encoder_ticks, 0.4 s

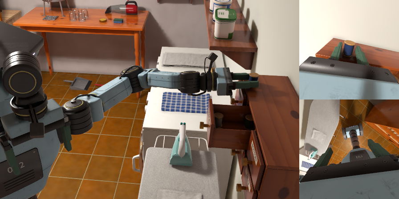R joints 151 5 -102 79 -30 98 -108, 290 33 138, 0 0 -100, 0 -100 0, 110. L joints 97 112 -77 111 -164 46 -112, 349 730 114, 69 72 9, 72 -70 0, 42. Torso joints 518. Camera 851 -109 627, -66 52 -54, 62 78 0
3762,2107,887,2949,1707,3162,814,110,3149,3325,1175,3311,187,2574,775,42,518

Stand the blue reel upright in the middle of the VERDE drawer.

3762,2107,887,2949,1707,3161,814,110,3121,3318,1222,3301,275,2598,712,48,518
